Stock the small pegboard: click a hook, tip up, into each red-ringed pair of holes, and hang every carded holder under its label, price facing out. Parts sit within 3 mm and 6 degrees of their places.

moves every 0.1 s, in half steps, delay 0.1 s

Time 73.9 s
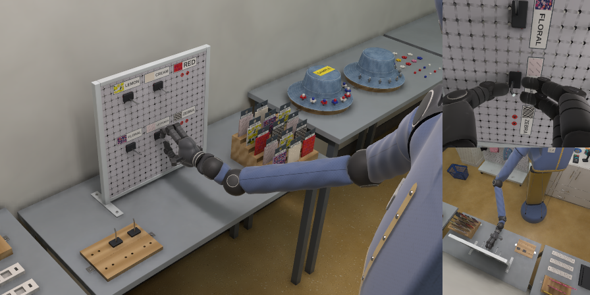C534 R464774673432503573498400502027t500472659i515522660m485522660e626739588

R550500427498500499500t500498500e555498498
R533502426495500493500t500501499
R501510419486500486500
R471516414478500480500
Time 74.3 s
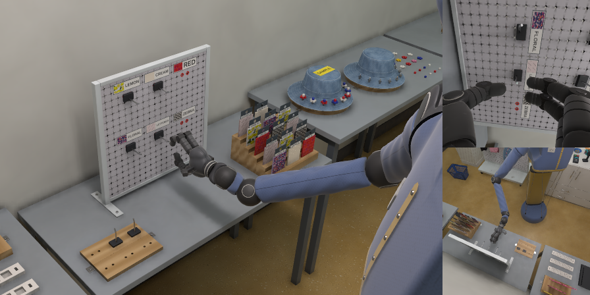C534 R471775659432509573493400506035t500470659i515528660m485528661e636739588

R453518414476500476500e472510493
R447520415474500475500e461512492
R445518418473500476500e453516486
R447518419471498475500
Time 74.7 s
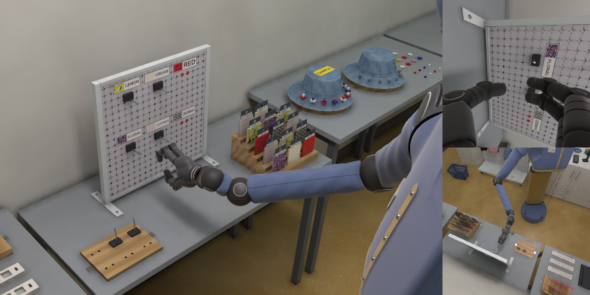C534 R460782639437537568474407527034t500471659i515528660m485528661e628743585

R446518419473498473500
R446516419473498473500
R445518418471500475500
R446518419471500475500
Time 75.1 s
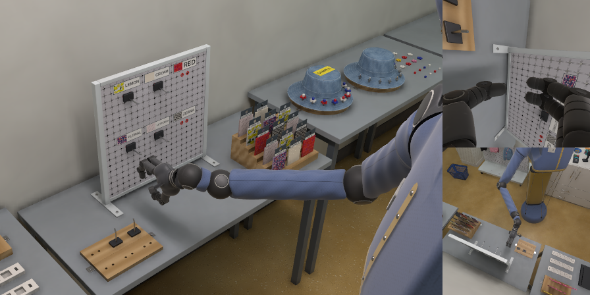C534 R449787623445559559459419542034t500471659i515528660m485528661e618748579

R446518419471498475500
R445518421473500476500
R445520421474500475500
R447520422473500473500
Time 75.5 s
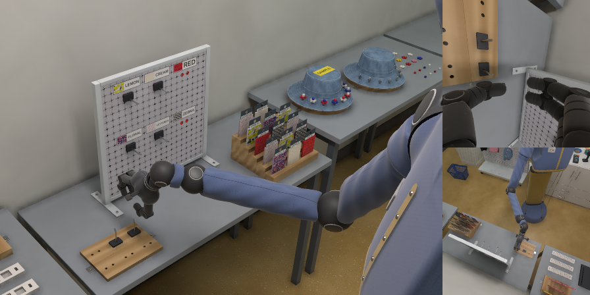C534 R437793605458579544445439557034t500471659i515528660m485528661e596758559

R451522430473500473500
R456526440474500475500
R471534462474500475500
R487542484474500475500
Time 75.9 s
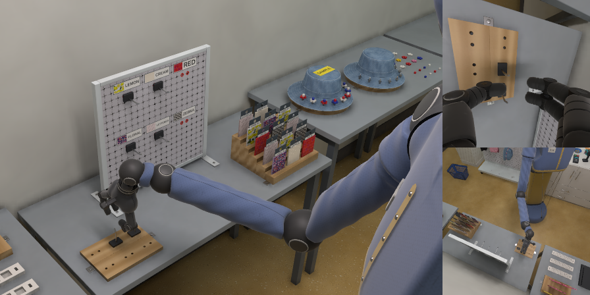C534 R427800591475593526435464567034t500471659i515528660m485528661e570759538

R495546496474500475500
R499544502476502476500
R499536502481502479500
R500528500486500486500
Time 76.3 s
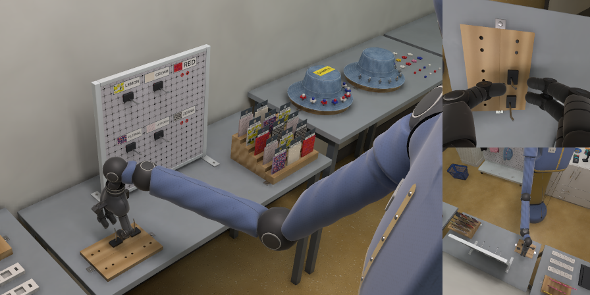C534 R426812590495600505431493572034t500471659i515528660m485528661e548749532

R500518497490500490500
R501508498495500493500
hold
hold
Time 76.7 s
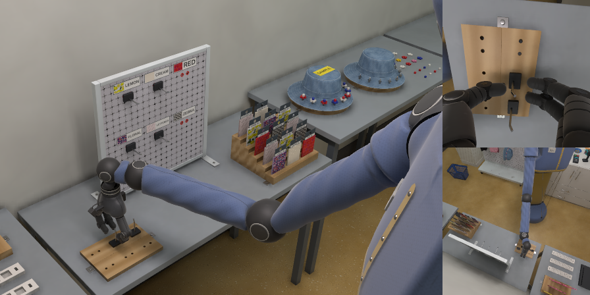C534 R426816589500600500431500572034t500471659i515528660m485528661e544746532

R501496498500500500500
hold
hold
hold
hold
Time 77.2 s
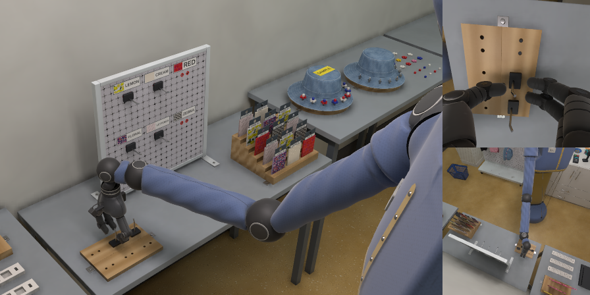C534 R426816590500600500431500572034t500471659i515528660m485528661e544746533

hold
R503496500
hold
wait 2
R500506497
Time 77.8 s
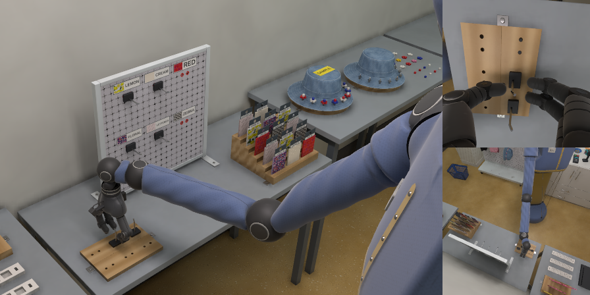C534 R427816590500600500431500572034t500471659i515528660m485528661e544746533

R500516497
R501522498500502500500
R501524498
R502518497
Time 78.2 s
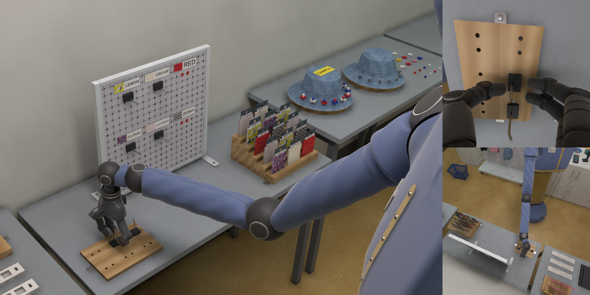C534 R426821590500600500431501573034t500471659i515528660m485528661e543745534

R501512496502500501500
hold
hold
Rt500505500i500495500m500495500
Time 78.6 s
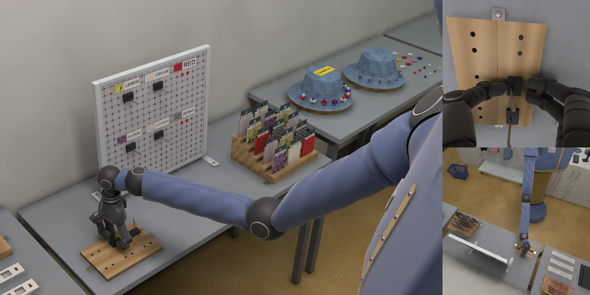C534 R426823590500600500431500573034t500471659i515528660m485528661e544745534

Rt500506500
Ri500495500m500494500
Rt500503500i500495500m500494500
Rt500498500i500495500m500494500
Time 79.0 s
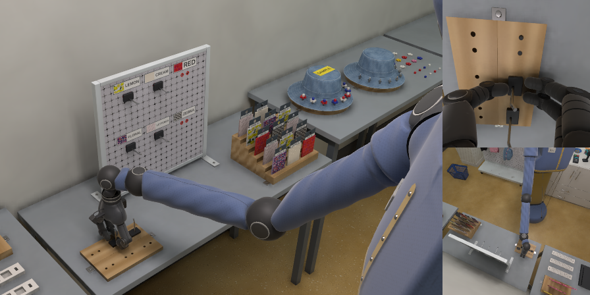C534 R426823590500600500431500573024t500476659i515522660m485522661e544745534

R501498498i500495500m500494500
Ri500495500m500494500
Ri500495500m500499500
Ri500495500
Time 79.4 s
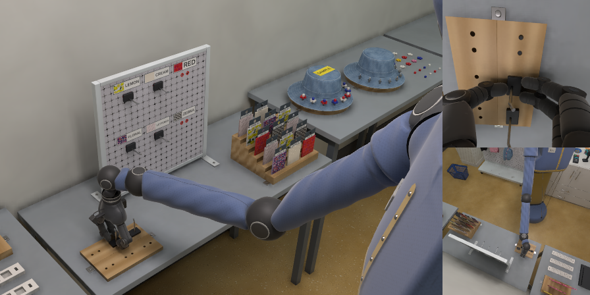C534 R426823590500600500431500573021t500473659i515517660m485516661e544745534

Rt500503499i500499499m500499499
Rt500505499i500499499m500497499
hold
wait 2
R501488498t500504498m500496498
